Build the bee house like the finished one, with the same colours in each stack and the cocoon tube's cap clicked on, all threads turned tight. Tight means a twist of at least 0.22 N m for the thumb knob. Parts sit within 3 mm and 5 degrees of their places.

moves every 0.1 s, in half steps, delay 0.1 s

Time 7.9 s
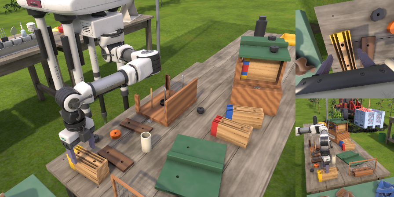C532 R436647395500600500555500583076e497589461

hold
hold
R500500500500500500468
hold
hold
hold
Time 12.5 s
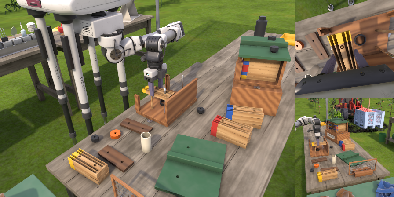C532 R504636479500600500564500577055e535587564

R500566500
R500566500
R500562500
R500554500
R500546500
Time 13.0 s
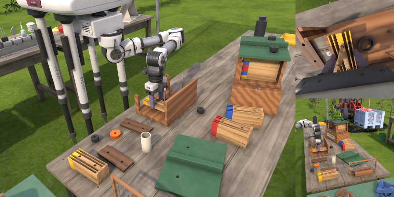C532 R504653480500600500564500577055e536595565

R499536498
R500522500
hold
hold
hold
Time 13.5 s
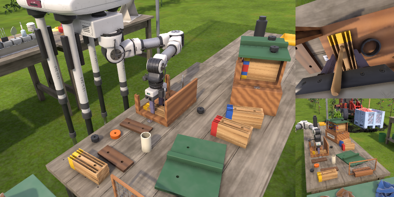C532 R504659480500600499564500577055e536599565

R500498500500500500513
hold
R500500500
hold
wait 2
R500484500
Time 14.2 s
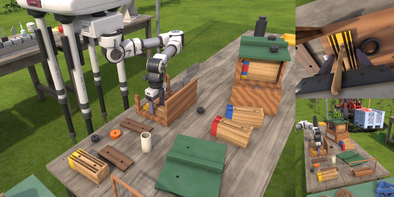C532 R504659480500600499564500577068e536599565

R500456500
R500424500
R500398500
R500386500
R503380501
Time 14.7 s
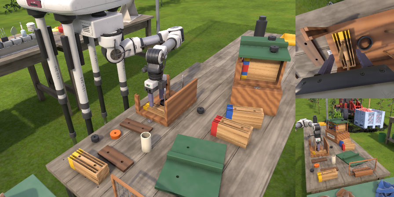C532 R504645479500600499564501577068e536592565

R524392495503498501508
R556410487503494501500e487442500
R586440479500490500500e484444504
R604466475500486500500e491466500
R611494471500486500500e504494485
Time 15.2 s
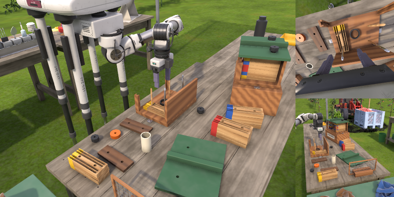C532 R514621477500600500561500579076e533578565

R614516469500486500500
R614530469499486498500
R614534469499486498500
R614534469499486498500
R613534470500486500500
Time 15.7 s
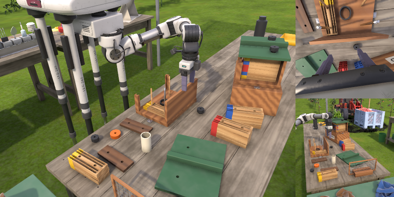C532 R543624470499600500551501586076e535580559

R614534472499486498500
R615534471499486498500
R614534469499486498500
R612534468499486498500
R613534470501486497500
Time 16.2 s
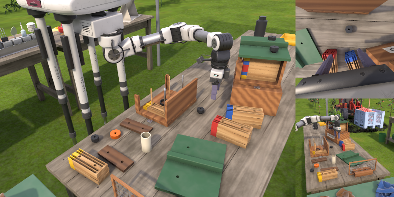C532 R569631464499600500541501591076e538585546

R613532470501486497500
R598530473499488498500
R572524479499490498500
R545514486
R521506492
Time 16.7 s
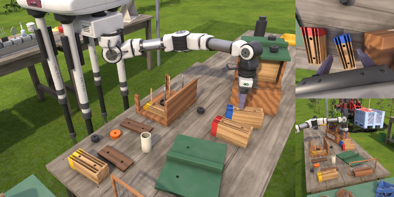C532 R597639456499600499529501596076e539590525

R505504497
hold
hold
hold
R498526501
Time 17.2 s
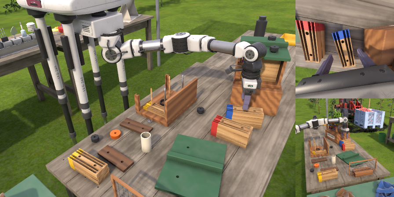C532 R599640456500600499529501596076e538590522

R495550503
R495560503
R497546499
R499528498
hold
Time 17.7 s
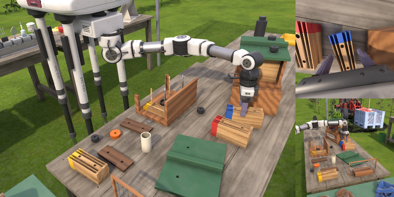C532 R599649456500600500529500596076e539595524

hold
R500498500500500500468
hold
R500500500
hold
hold
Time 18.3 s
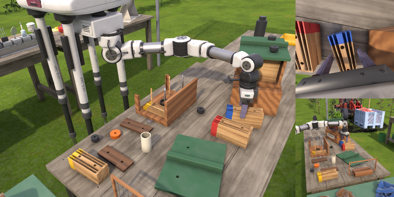C532 R599651456500600500529501596075e539596524

hold
R500496500
R497474504500502500500
R490450507
R464440527500506500500
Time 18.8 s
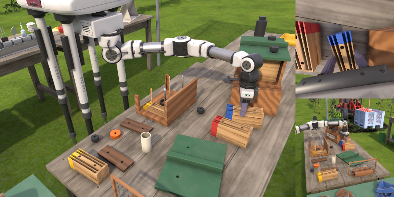C532 R598650456500600500529500596055e539595525

R438444547500510500500
R423450561500512500500
R418452564501512502500
R417454562501514502500
R417454562501514502500
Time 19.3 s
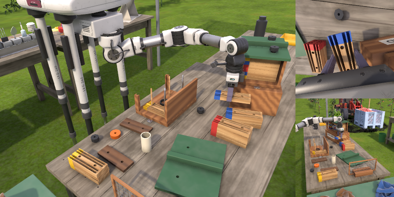C532 R584636467501600499537500593055e539587545

R418454564501514502500
R416454565501512502500
R415456563501512502500
R415458563501514502500
R416464565501514502500
